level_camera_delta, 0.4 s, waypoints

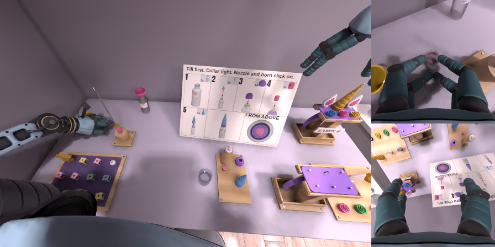R 362 195 310, 0 100 0, -96 0 29, 112, tips 19 -66 131, 19 66 131, -19 66 131, -19 -66 131. L -363 528 410, 38 72 58, 83 0 -55, 20, tips 19 16 131, 19 -20 131, -19 -7 127, -19 7 127. Base. Head 17 52. Camera 558, 0 79 62, 100 0 0

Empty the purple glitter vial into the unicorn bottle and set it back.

R500500500500500500500 L501499499500500500485t500490497i500514495m500502499r500498499 B500500500
